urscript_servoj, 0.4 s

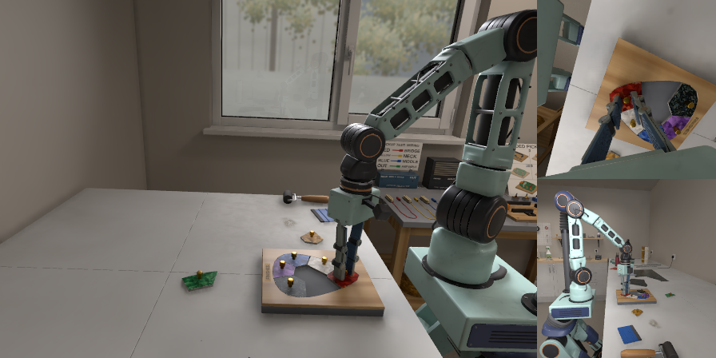R joints -32 -7 -23 138 -4 49 63, 307 39 47, 1 0 -100, 78 63 1, 22. Torso joints 295. Base. Camera 502 670 450, -3 -95 -31, -100 1 4
servoj([-0.5666, -0.1283, -0.4014, 2.4063, -0.0680, 0.8467, 1.1056])
rq_move(214)
set_torso([0.295])
set_base([0.000, 0.000, 0.0000])

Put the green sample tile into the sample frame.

servoj([-0.5640, -0.1481, -0.3962, 2.3879, -0.0732, 0.8837, 1.1108])
rq_move(200)
